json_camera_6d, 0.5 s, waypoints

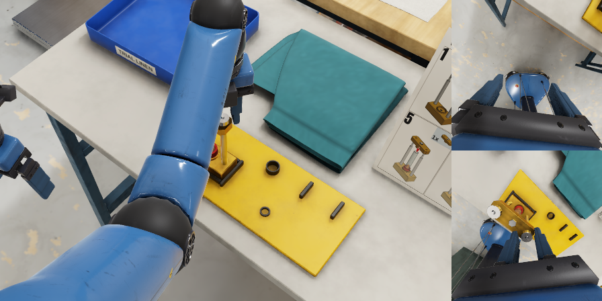R -5 -59 919, 2 56 83, 98 -19 11, 33. L -350 50 917, 13 52 85, 91 28 -32, 94. Base. Camera 912, -2 -56 -83
{"right": {"position": [-0.005, -0.059, 0.919], "rotation": [-0.219, -0.806, 0.550, 0.975, -0.192, 0.107], "gripper": 0.033}, "left": {"position": [-0.350, 0.050, 0.917], "rotation": [0.400, -0.809, 0.431, 0.907, 0.281, -0.315], "gripper": 0.094}, "base": [0.000, 0.000, 0.000]}

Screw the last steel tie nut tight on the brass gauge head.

{"right": {"position": [-0.025, -0.064, 0.871], "rotation": [-0.231, -0.869, 0.437, 0.960, -0.276, -0.039], "gripper": 0.058}, "left": {"position": [-0.350, 0.050, 0.916], "rotation": [0.400, -0.809, 0.431, 0.907, 0.281, -0.315], "gripper": 0.094}, "base": [0.000, 0.000, 0.000]}
